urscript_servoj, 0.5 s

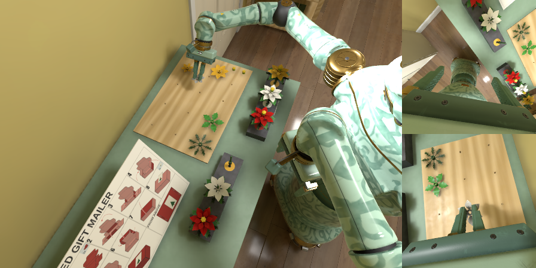R joints 92 83 -79 80 -90 84 -85, 536 -509 849, 30 40 -87, 80 -60 0, 14. L joints 138 18 -84 102 -99 122 -134, 411 28 1071, 0 0 -100, 0 -100 0, 110. Torso joints 183. Base. Camera 658 184 1696, -7 -45 -89, -97 24 -4
servoj([1.6111, 1.4405, -1.3831, 1.3938, -1.5684, 1.4677, -1.4871]) # right
rq_move(223) # right
servoj([2.4024, 0.3122, -1.4581, 1.7798, -1.7263, 2.1287, -2.3319]) # left
rq_move(0) # left
set_torso([0.183])
set_base([0.000, 0.000, 0.0000])

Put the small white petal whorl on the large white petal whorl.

servoj([1.6660, 1.3341, -1.3462, 1.6782, -1.7135, 1.4039, -1.0243]) # right
rq_move(230) # right
servoj([2.4006, 0.3128, -1.4581, 1.7811, -1.7268, 2.1270, -2.3305]) # left
set_base([0.000, 0.000, 0.0002])
